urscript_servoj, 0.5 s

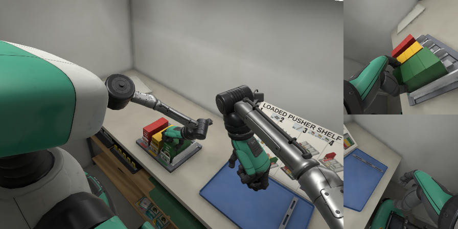R joints 120 49 -103 114 96 -115 153, 404 -220 334, 5 16 -99, -5 -99 -16, 51, tips 15 14 124, 24 80 126, 6 80 125, -10 40 66, -22 39 60. L joints 95 2 -126 60 89 -102 143, 513 131 108, -10 16 -98, 0 -99 -16, 51, tips 14 -15 124, 24 -80 125, 6 -81 125, -10 -43 56, -22 -42 51. Torso joints 358. Base. Camera 11 -291 772, 60 52 -60, 69 -72 6
servoj([2.1022, 0.8600, -1.8052, 1.9831, 1.6771, -2.0050, 2.6718]) # right
rq_move(119) # right
set_thumb([0.015, 0.014, 0.124]) # right
set_index([0.024, 0.080, 0.126]) # right
set_middle([0.006, 0.080, 0.125]) # right
set_ring([-0.010, 0.040, 0.066]) # right
set_little([-0.022, 0.039, 0.060]) # right
servoj([1.6547, 0.0393, -2.1914, 1.0468, 1.5523, -1.7839, 2.4916]) # left
rq_move(120) # left
set_thumb([0.014, -0.015, 0.124]) # left
set_index([0.024, -0.080, 0.125]) # left
set_middle([0.006, -0.081, 0.125]) # left
set_ring([-0.010, -0.043, 0.056]) # left
set_little([-0.022, -0.042, 0.051]) # left
set_torso([0.358])
set_base([0.000, 0.000, 0.0000])

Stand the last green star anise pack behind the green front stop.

servoj([2.1010, 0.8575, -1.8057, 1.9787, 1.6763, -2.0045, 2.6696]) # right
set_thumb([0.015, 0.013, 0.124]) # right
set_little([-0.021, 0.039, 0.059]) # right
servoj([1.6250, 0.0237, -2.1913, 1.0040, 1.5595, -1.7981, 2.4486]) # left
rq_move(160) # left
set_thumb([0.021, -0.057, 0.110]) # left
set_index([0.022, -0.058, 0.121]) # left
set_middle([0.005, -0.059, 0.119]) # left
set_little([-0.021, -0.041, 0.052]) # left
set_base([0.000, 0.000, 0.0004])
